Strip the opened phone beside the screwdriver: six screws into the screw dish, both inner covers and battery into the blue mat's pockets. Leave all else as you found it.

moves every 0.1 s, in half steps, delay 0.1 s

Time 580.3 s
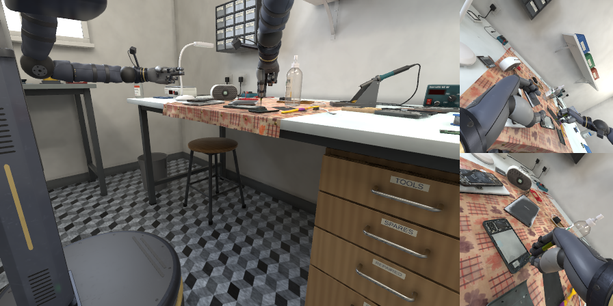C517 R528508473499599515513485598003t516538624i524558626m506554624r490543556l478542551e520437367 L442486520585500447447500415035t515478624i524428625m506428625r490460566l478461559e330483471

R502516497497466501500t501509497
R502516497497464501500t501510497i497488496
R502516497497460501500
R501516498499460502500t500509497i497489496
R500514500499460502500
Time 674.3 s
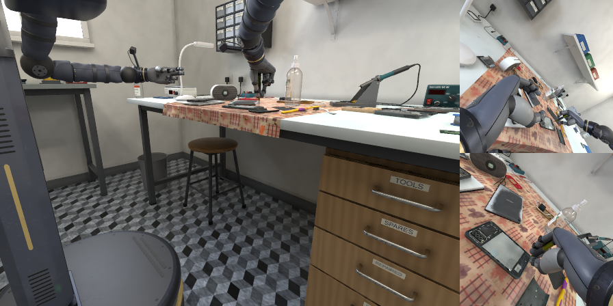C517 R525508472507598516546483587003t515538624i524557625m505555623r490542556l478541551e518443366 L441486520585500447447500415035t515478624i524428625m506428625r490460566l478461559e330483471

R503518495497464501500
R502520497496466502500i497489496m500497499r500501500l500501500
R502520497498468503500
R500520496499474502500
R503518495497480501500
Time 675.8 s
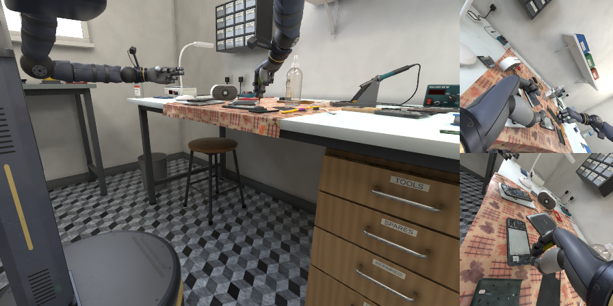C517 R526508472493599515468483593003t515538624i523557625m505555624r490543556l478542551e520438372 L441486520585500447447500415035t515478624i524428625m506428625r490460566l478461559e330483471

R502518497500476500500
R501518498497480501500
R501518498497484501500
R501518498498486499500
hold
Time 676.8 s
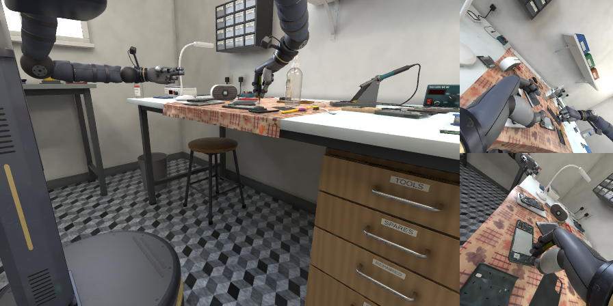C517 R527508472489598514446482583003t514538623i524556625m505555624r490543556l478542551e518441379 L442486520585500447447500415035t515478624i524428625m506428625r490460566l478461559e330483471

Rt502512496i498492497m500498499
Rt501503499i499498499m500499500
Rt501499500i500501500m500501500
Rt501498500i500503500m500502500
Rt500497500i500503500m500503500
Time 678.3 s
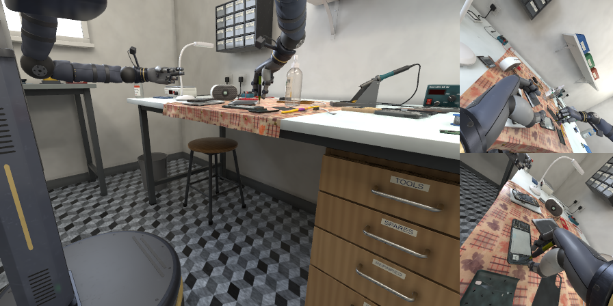C517 R527508472491598515460483590023t514528625i523566625m506565625r490540565l478539559e519439374 L441486520585500447447500415035t515478624i524428625m506428625r490460566l478461559e330483471

R498520496497550501500
R498520496497540501500
R496520495497526501500
R499520494497520501500
R498520496497516501500
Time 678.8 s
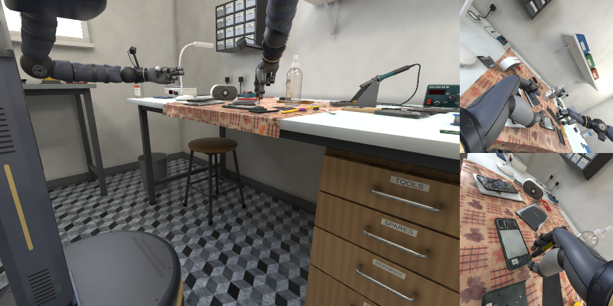C517 R526508472498599517497483598023t514528625i523566625m506565625r490540566l478539559e523428371 L441486520585500447447500415035t515478624i524428625m506428625r490460566l478461559e330483471

R496520495497516501500
R495520497497516501500e498512499
R498520496497518501500e495532485
R499520494499518502500e492546478
R502518494497518501500e491548477
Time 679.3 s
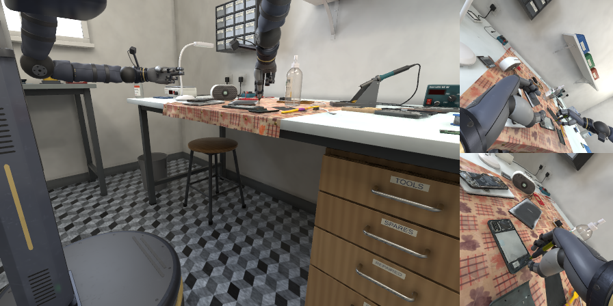C517 R525508472501598518512482598023t515528625i523566625m506565625r490540566l478539559e523425371 L441486520585500447447500415035t515478624i524428625m506428625r490460566l478461559e330483471

R500520496496530502500e485562476
R498520499497552501500
R499520497497570501500
R499520497497580501500
R500520500498584499500
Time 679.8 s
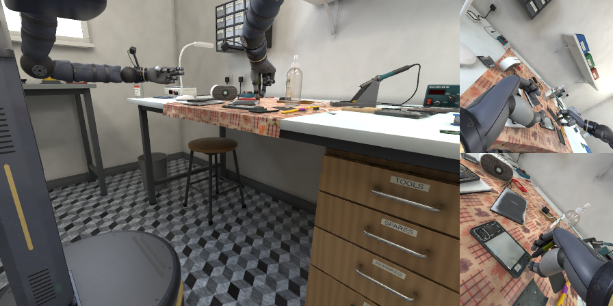C517 R525508472506599516549483586023t515528625i523566625m506565625r490540566l478539559e518442366 L441486519585500447447500415035t515478624i524428625m506428625r490460566l478461559e330483471

R499518502498584499500
R496518502499584502500e465546577
R496518502499584502500e461538587
R499518502497578501500e458534587
R499518502496564502500e461526575
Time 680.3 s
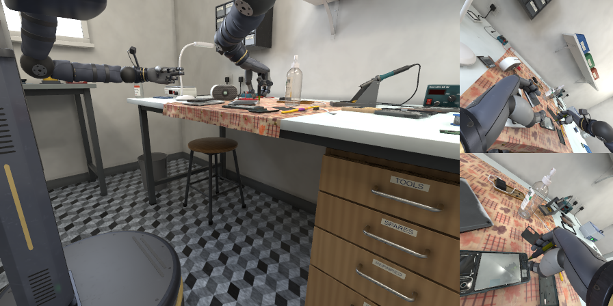C517 R525508473516598508595483526023t514528625i523566625m506565625r490540566l478539559e510456383 L441486519585500447447500415035t515478624i524428625m506428625r490460566l478461559e330483471

R498518499497548501500e470516554
R499518497497526501500e482510529
hold
hold
hold
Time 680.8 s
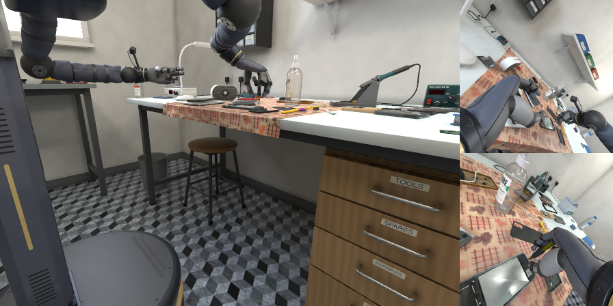C517 R525508473517598501598483491023t515528625i523566625m506565625r490540566l478539559e504459395 L441486520585500447447500415035t515478624i524428625m506428625r490460566l478461559e330483471

hold
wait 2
Rt500506500i500496500m500495500
hold
Rt500506500i500495500m500495500
Rt500506500i500495500m500495500
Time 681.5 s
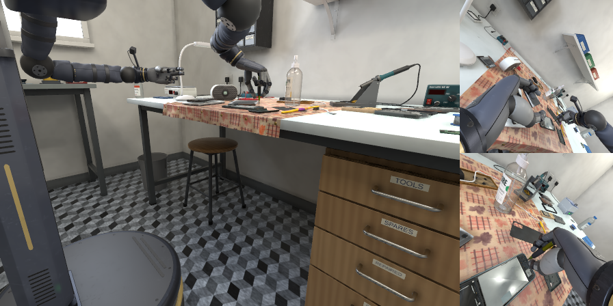C517 R525508473517598501598483491014t515533625i523562625m506561625r490540566l478539559e504459395 L441486520585500447447500415035t515478624i524428625m506428625r490460566l478461559e330483471

Ri500495500m500495500
Ri500495500
Rt501506498i500499499m500499499
Rt502513495i499496498m500496497r500500497l501500498
R499518497499496502500t502515494i499495497m499495497
R499518497499492502500t502515494i499494498r500500497l501501497
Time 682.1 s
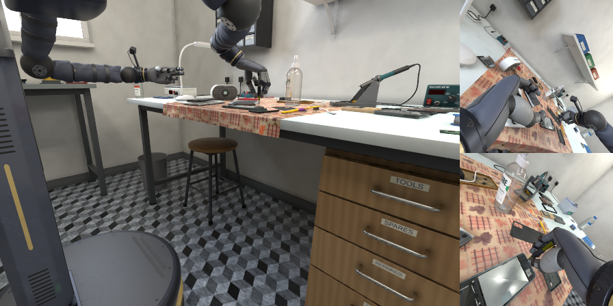C517 R525508473517598501598483491006t515537625i524558625m506557625r490540565l479539559e504459395 L441486520585500447447500415035t515478624i524428625m506428625r490460566l478461559e330483471

R502518497497488501500t502518493i498492497m499493497r500500497
R503516495497482501500l500500498
R503516495499478502500t502518493i498491497r500500497l500500498
R503518495499474502500l500500498
R503518495499468502500t502519493r500501497l500501498
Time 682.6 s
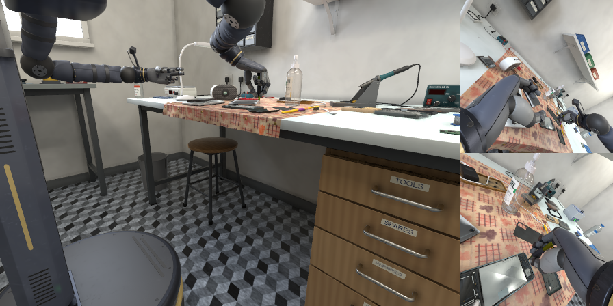C517 R525508473517598504598483505003t515538624i523558625m505555624r490540561l479540555e506458391 L441486520585500447447500415035t515478624i524428625m506428625r490460566l478461559e330483471

R504518493497464501500l500501498
R504518493497462501500
R504518493499460502500r500501498l500501498e519482455
R504518493499458502500
R504518493499458502500
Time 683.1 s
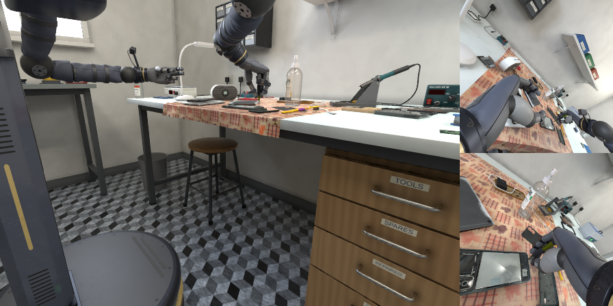C517 R525508473515598509591483537003t515538624i524557625m505555624r490541558l478541552e511455380 L441486520585500447447500415035t515478624i524428625m506428625r490460566l478461559e330483471

R504518493497458501500r500501499
R506518494497458501500
R505518496499458502500
R506518494499458502500e514474471
R506518494499456502500t501518493r499501500
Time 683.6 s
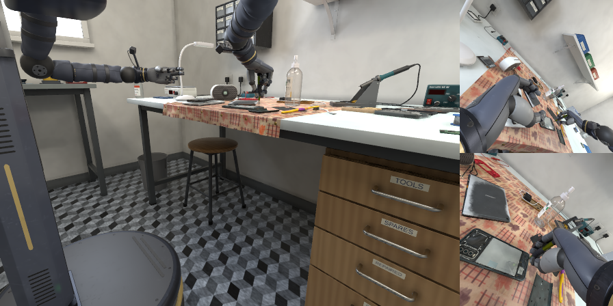C517 R525508472511598514569483570003t515538624i524557625m505555624r490542556l478542551e515449369 L441486519585500447447500415035t515478624i524428625m506428625r490460566l478461559e330483471

R505518496497456501500
R505518496497458501500
R505518496499458502500
R505518496499458502500
R502518497497458501500e519440522
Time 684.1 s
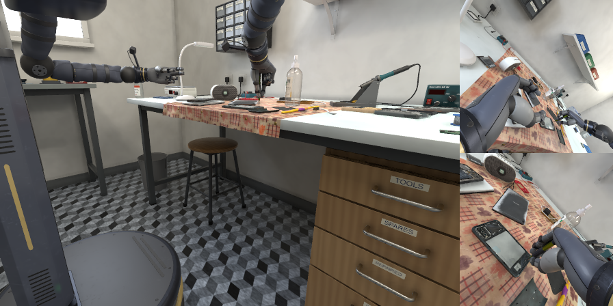C517 R525508472504598517535483592003t514538624i524557625m505555624r490543556l478542551e519439365 L441486519585500447447500415035t515478624i524428625m506428625r490460566l478461559e330483471

R502518497497462501500e518436535
R504518498499474502500e512442536
R501518498499480502500e507456538
R504518498497484501500m501496498e503468533
R504518498497484501500e500496512
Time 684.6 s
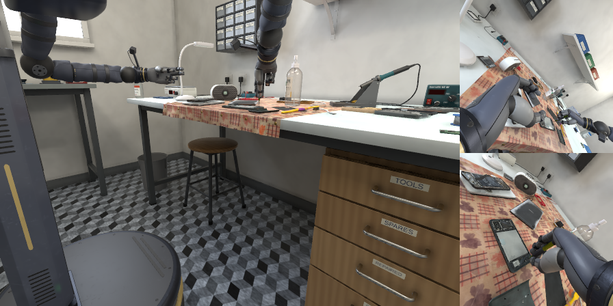C517 R526508472499598518506483598003t514538624i524557625m505555624r490543556l478542551e523423372 L441486519585500447447500415035t515478624i524428625m506428625r490460566l478461559e330483471

R504518498497478501500e495540490
R503518499497468501500
R504518498499462502500t501517494
R502518497500460500500
R501518498500462500500
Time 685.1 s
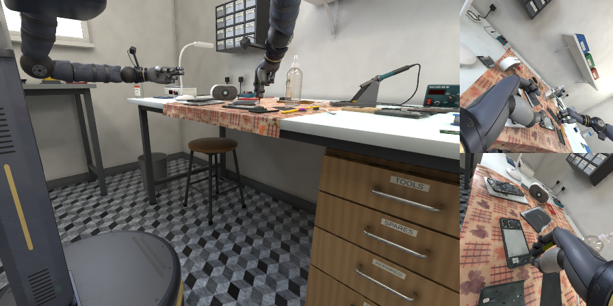C517 R526508472495599516482483597003t514538624i524558625m506555624r490543556l478542551e522432371 L441486519585500447447500415035t515478624i524428625m506428625r490460566l478461559e330483471

R501518498499466502500t501516494m500496499
R501518498499470502500t501515494m500497499
R501518498498474499500i498492497
R500518500498478499500t501514495
R500518500497482501500
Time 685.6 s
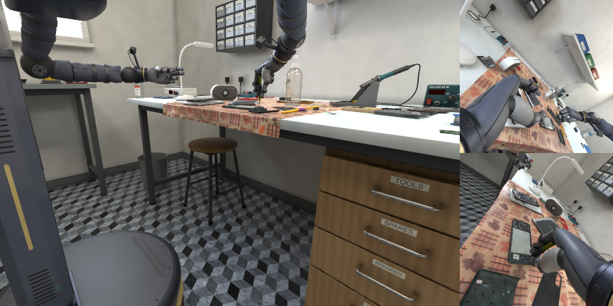C517 R527508472491598515454483587003t514538624i524558625m506556625r490543556l478542551e519439376 L442486519585500447447500415035t515478624i524428625m506428625r490460566l478461559e330483471

R500518500497488501500
R499518497
hold
hold
Rt501512496i499493498m500497499
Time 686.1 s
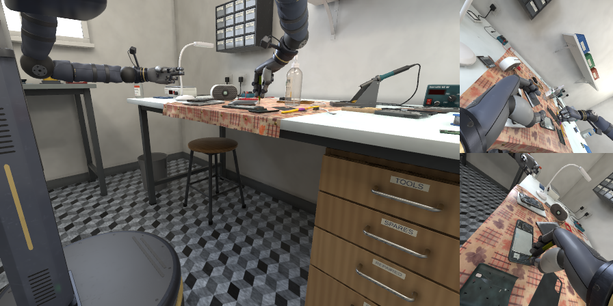C517 R527508472490599514447483583003t514538624i524558625m506556625r490543556l478542551e519439379 L442486519585500447447500415035t515478624i524428625m506428625r490460566l478461559e330483471

Rt500504499i499498499m500499500
Rt500499500i500501500m500501500
Rt500498500i500502500m500502500
R499518497t500497500i500503500m500504500
Rt500496500i500504500m500505500
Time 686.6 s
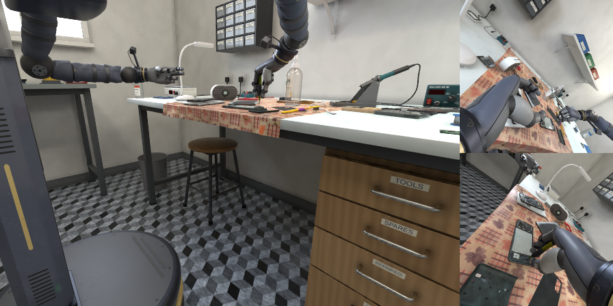C517 R527508472490599514447483583007t514536624i524560625m506557625r490543556l478542551e519439379 L442486520585500447447500415035t515478624i524428625m506428625r490460566l478461559e330483471

Rt501492500i500507500m500508500r500500503l500499501
Ri500504500r500498506l501498505
Rr500499504l500499504
Rr501497504l500499503
Rr501498504l501498503
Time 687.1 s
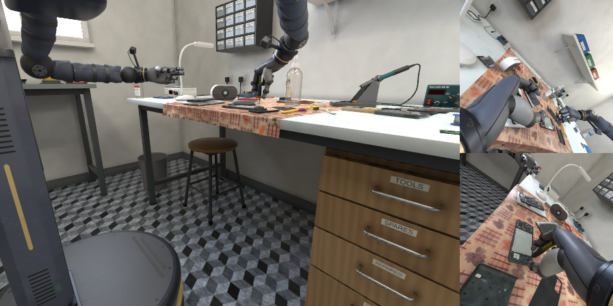C517 R527508472490599514447483583022t515528624i524565625m506566625r490542561l478540555e519439379 L441486520585500447447500415035t515478624i524428625m506428625r490460566l478461559e330483471

Rl501499503
Rr500500502e491526499
Rr499501501l500500502e485538497
Rr499501501e484538499
Rl500500501e484536499
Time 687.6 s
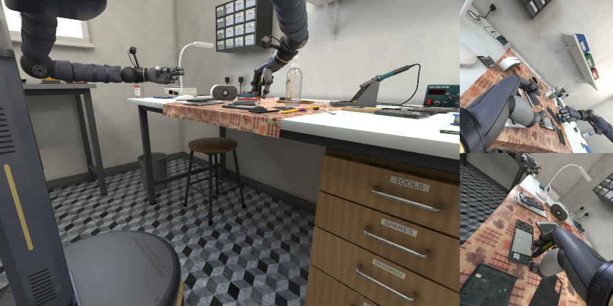C517 R527508472490599514447483583023t515528624i524565625m506566625r490540565l479539559e517443379 L441486520585500447447500415035t515478624i524428625m506428625r490460566l478461559e330483471

Rr500500501e484536499
R499518497497514501500
R500518496497532501500
R500518493497546501500
R497520493498556499500
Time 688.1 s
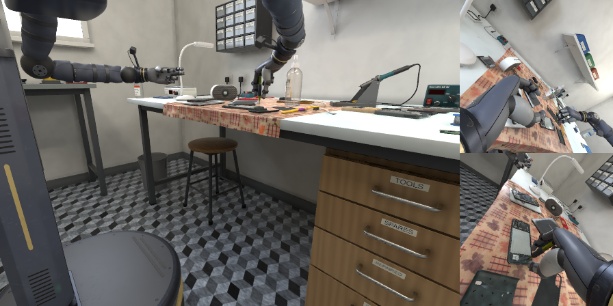C517 R527508472492599515461483590023t515528624i524565625m506566625r490540566l478539559e515449374 L442486520585500447447500415035t515478624i524428625m506428625r490460566l478461559e330483471

R496520495498558499500
R493520496497554501500e500498467
R495520497499552502500e494510477
R495520497499550502500e488524482
R495520497497554501500
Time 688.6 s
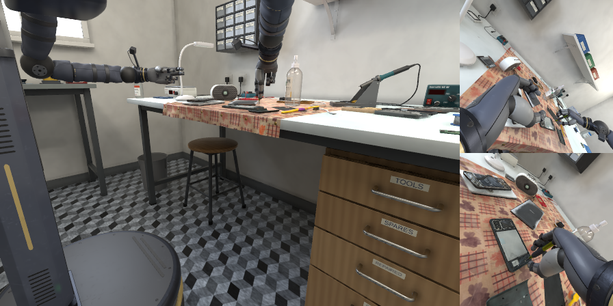C517 R526508472500598517510483598023t515528624i524565625m506566625r490540566l478539559e516447363 L441486520585500447447500415035t515478624i524428625m506428625r490460566l478461559e330483471

R494520498497562501500
R496520500497568501500
R500518500497576501500
R500518500499582502500
R499518502499584502500e452556564
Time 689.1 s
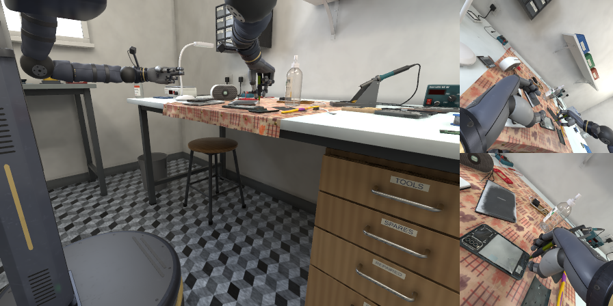C517 R525508472510598514566483573023t515528624i524565625m506566625r490540566l478539559e508461365 L441486519585500447447500415035t515478624i524428625m506428625r490460566l478461559e330483471

R496518502497584501500e454544580
R498518503496584500500e450536589
R498518503497580501500e450526592
R497518501497566501500e459514578
R500518500497550501500
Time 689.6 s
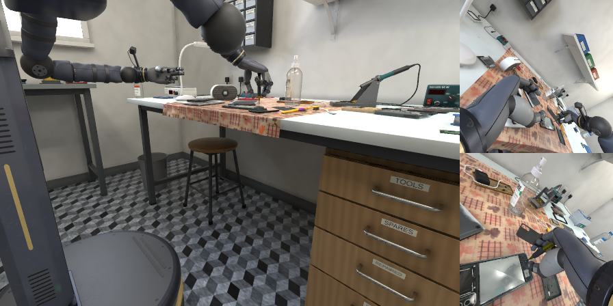C517 R525508473517598505598483508023t515528624i524565625m506566625r490540566l478539559e495472386 L441486520585500447447500415035t515478624i524428625m506428625r490460566l478461559e330483471

R501518498497528501500
hold
hold
hold
hold
hold
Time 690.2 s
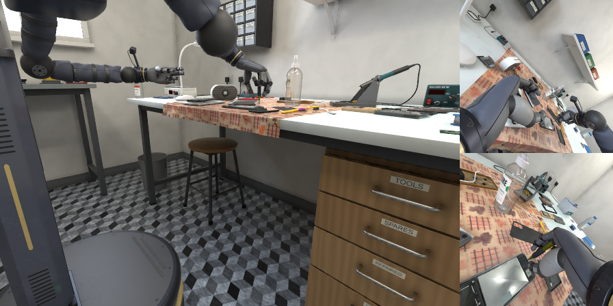C517 R525508473518598501598482491023t515528624i524565625m506566625r490540566l478539559e492472394 L441486520585500447447500415035t515478624i524428625m506428625r490460566l478461559e330483471

hold
Rt500505500i500496500m500496500
hold
Rt500505500i500495500m500496500
Rt500505500i500495500m500496500
Rt500504500i500495500m500496500
Rt500504500i500496500m500496500
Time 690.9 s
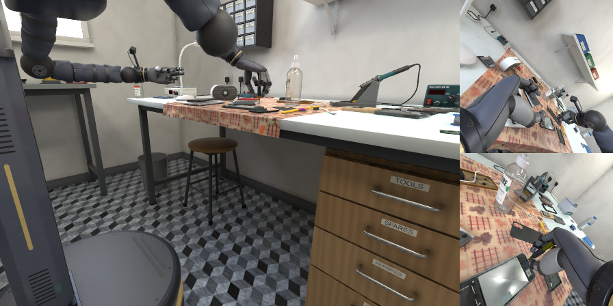C517 R525508473518598501598482491012t515533624i524560625m506561625r490540566l478539559e492472394 L441486520585500447447500415035t515478624i524428625m506428625r490460566l478461559e330483471

Rt500501500i499500500m500501500
Rt501507498i499497499m500498499r500500499
Rt501515494i498493497m499495497r500500497l501501498
Rt502519492i498490496m499492496
R499518497498498503500r500500497l501501497
R500518496498492503500t502518493i498490496m500494498r500500497
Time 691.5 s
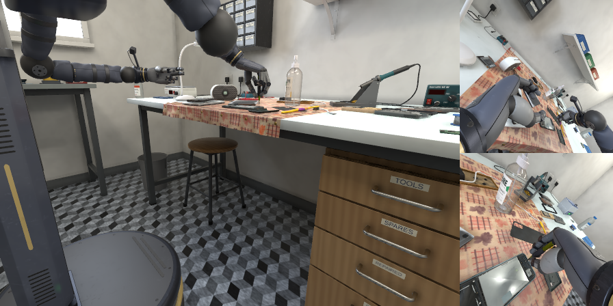C517 R525508473518598501598482491004t515537624i523557625m506556623r490540564l479539558e492472394 L441486520585500447447500415035t515478624i524428625m506428625r490460566l478461559e330483471

R503518495499486502500l500500498
R502518497499482502500r500500497l500500498
R500518496497478501500m500495498l500500498
R500518496497474501500
R502518494499470502500r500501497l500501498
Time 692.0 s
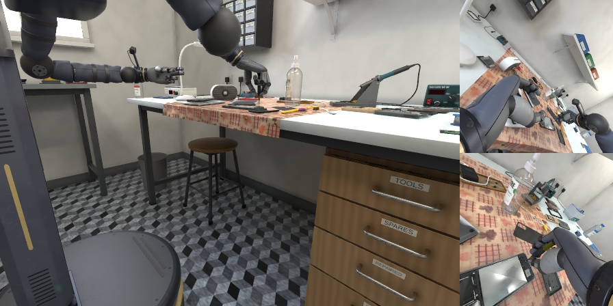C517 R525508473517598504598482505004t515538624i523557625m506556624r490540560l479540554e494472389 L441486519585500447447500415035t515478624i524428625m506428625r490460566l478461559e330483471

R502518494498466503500
R502518494498462503500e523490453
R502518494499458502500r500501498l500501498e525486450
R502518494497456501500
R503518495497458501500
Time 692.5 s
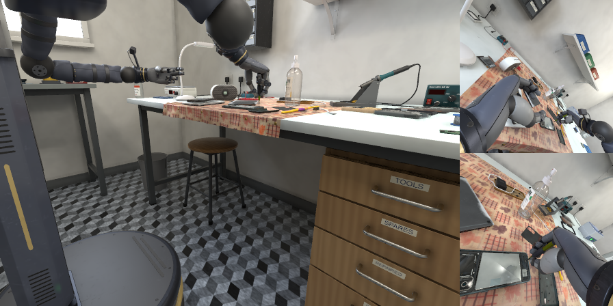C517 R525508473515598509591482537004t515538624i523557625m506556624r490541557l478541552e499470378 L441486520585500447447500415035t515478624i524428625m506428625r490460566l478461559e330483471

R504518493499458502500r500502499
R504518493498458503500
R504518493498458503500
R503518495499458502500
R503518495497456501500e525468473
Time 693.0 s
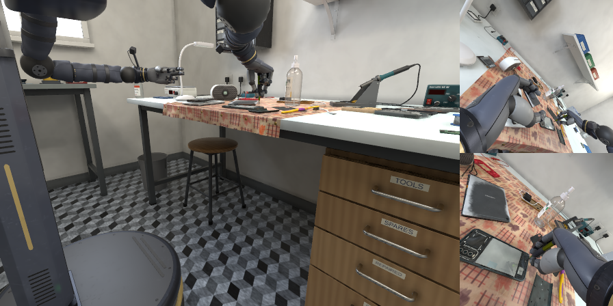C517 R525508472511598514569483570004t515538624i523557625m506556624r490543555l478542551e505464367 L441486520585500447447500415035t515478624i524428625m506428625r490460566l478461559e330483471

R503518495497456501500e526462479
R503518495499458502500
R503518495498458503500
R505518496496458502500
R505518496497458501500
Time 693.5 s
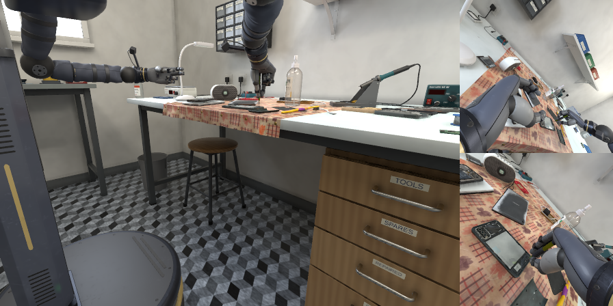C517 R525508472505598517536482592004t515538624i523557625m506556624r490543555l478542551e512454362 L441486519585500447447500415035t515478624i524428625m506428625r490460566l478461559e330483471

R503518495499458502500
R505518496499458502500
R505518496497458501500
R504518498497456501500
R504518498497458501500t501517494
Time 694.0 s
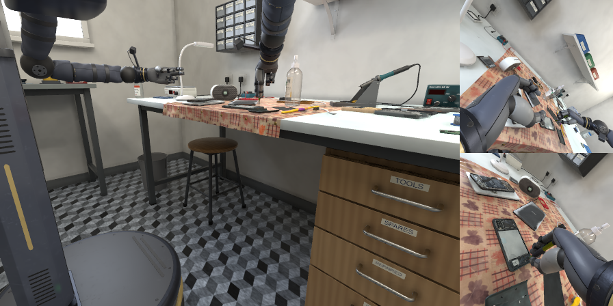C517 R526508472498598517497483598003t515538624i523557625m506556624r490543555l478542551e517445364 L441486519585500447447500415035t515478624i524428625m506428625r490460566l478461559e330483471

R504518498497460501500
R504518498497462501500
R504518498497466501500
R501518498497470501500
R501518498500474500500
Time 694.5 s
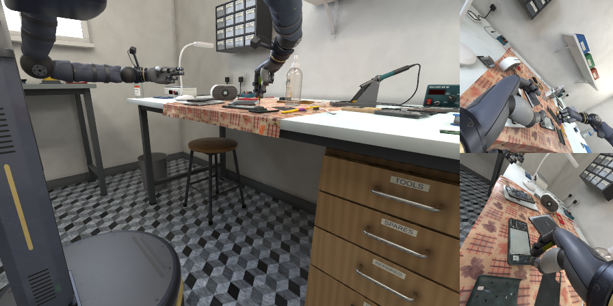C517 R527508472492599515463483591003t515538624i523557625m506556624r490543555l478542551e516448372 L441486519585500447447500415035t515478624i524428625m506428625r490460566l478461559e330483471

R501518498500480500500
R501518498497484501500
R501518498497488501500
hold
hold
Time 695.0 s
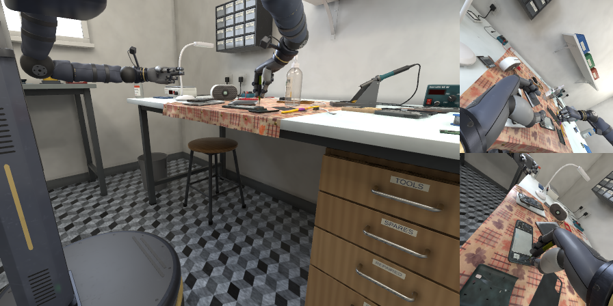C517 R527508472489598514447482583003t515538624i523557625m506556624r490543555l478542551e515448378 L441486519585500447447500415035t515478624i524428625m506428625r490460566l478461559e330483471

hold
Rt500509497i499495498m500497499
Rt500499500i500499500m500499500
Rt500498500i500502500m500502500
Rt500498500i500503500m500503500
R499518497t500497500i500504500m500504500
Rt500493500i500507500m500507500r500499502l500499501
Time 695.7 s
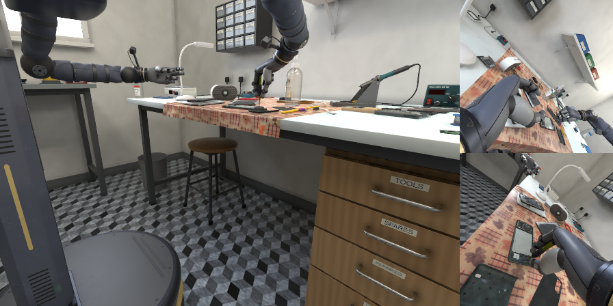C517 R527508472489598514447482583009t515535624i524560625m506558624r490543555l478542551e515448378 L441486520585500447447500415035t515478624i524428625m506428625r490460566l478461559e330483471

Ri500505500m500506501r500496504l501498505
Rm500505501r500499505l500499504
Ri500501500r500499503l501498504
Rr499501505l501499504
R500518496497510501500l501499504
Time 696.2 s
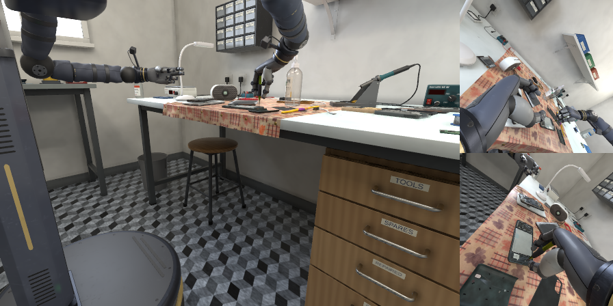C517 R527508472489598514447482583022t515529624i524565625m506565625r490541561l478539556e515448378 L441486520585500447447500415035t515478624i524428625m506428625r490460566l478461559e330483471

R500518496496528500500
R499518494496544500500r500500502
R496518495498554499500l500500501e507490448
R496520495498556499500e510480454
R496520495499554502500r500499501e506490466
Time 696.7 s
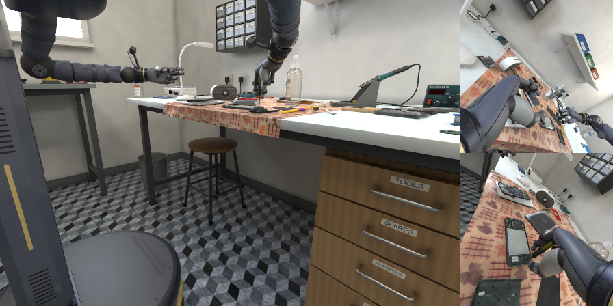C517 R527508472495599516479483596022t515528624i524565625m506565625r490541565l479539559e516447369 L441486519585500447447500415035t515478624i524428625m506428625r490460566l478461559e330483471

R493520496499552502500e492514471
R493520496499550502500e479540477
R495520497497552501500e471554486
R497520498497560501500
R497520501497566501500
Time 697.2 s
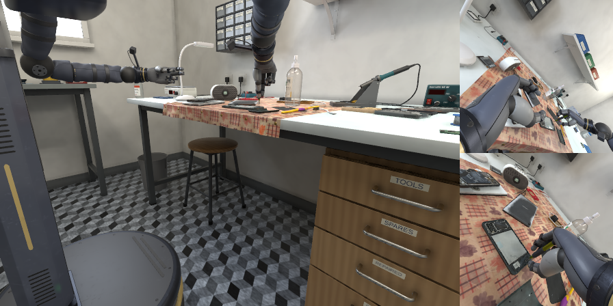C517 R525508472503599517527483595022t515528624i524566625m506565625r490540566l479539560e514451362 L441486519585500447447500415035t515478624i524428625m506428625r490460566l478461559e330483471

R497520501497572501500
R498518499497580501500
R498518499497584501500
R498518503497584501500e451548576
R498518503497584501500e454536587
